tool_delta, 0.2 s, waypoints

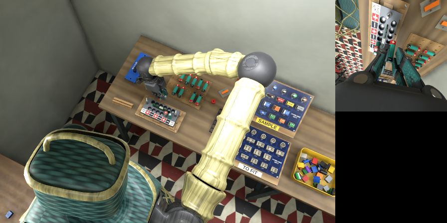R -19 1311 577, 25 96 -11, 42 0 91, 17. Base. Camera 2269, 1 94 35, 100 -1 0

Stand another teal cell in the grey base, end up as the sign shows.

R501478500495489485483 B500500500
